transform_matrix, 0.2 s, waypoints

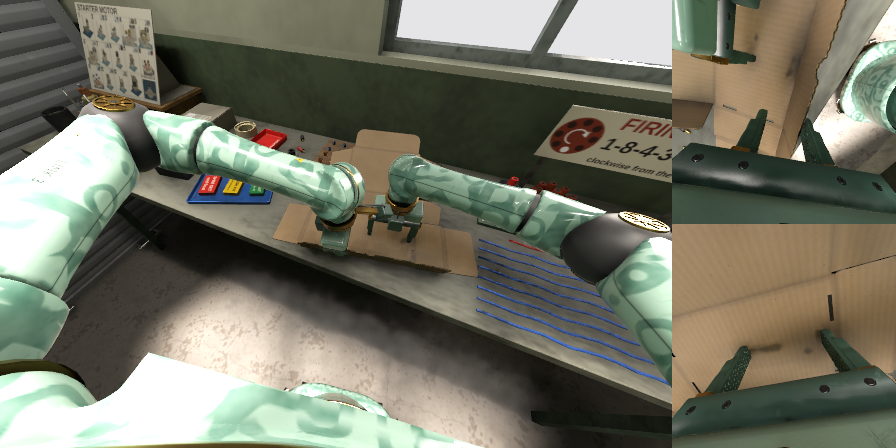R 535 -49 15, 5 0 -100, -2 -100 0, 96. L 448 67 70, 23 -3 -97, -97 -1 -23, 45. Base. Camera 153 15 510, 61 13 -78, 22 -98 0
right matrix: 0.999 -0.017 0.045 0.535 -0.016 -1.000 -0.001 -0.049 0.045 0.001 -0.999 0.015; gripper: 0.096
left matrix: 0.000 -0.974 0.229 0.448 -1.000 -0.007 -0.028 0.067 0.029 -0.229 -0.973 0.070; gripper: 0.045
base: 0.000 0.000 0.000

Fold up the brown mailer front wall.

right matrix: 0.999 -0.010 0.038 0.533 -0.010 -1.000 -0.008 -0.049 0.038 0.008 -0.999 0.004
left matrix: 0.002 -0.980 0.199 0.483 -0.988 -0.033 -0.152 0.073 0.155 -0.197 -0.968 0.066
base: 0.000 0.000 -0.001
